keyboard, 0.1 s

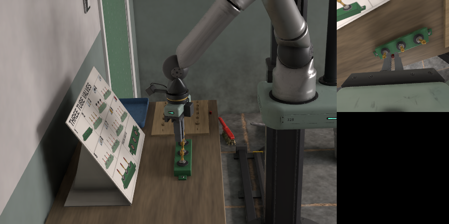R -12 792 1520, 0 100 0, 35 -1 94, 8. Base. Camera 893, -2 42 91, 100 6 0

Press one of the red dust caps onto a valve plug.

> d2 r1 s11 q1 x8
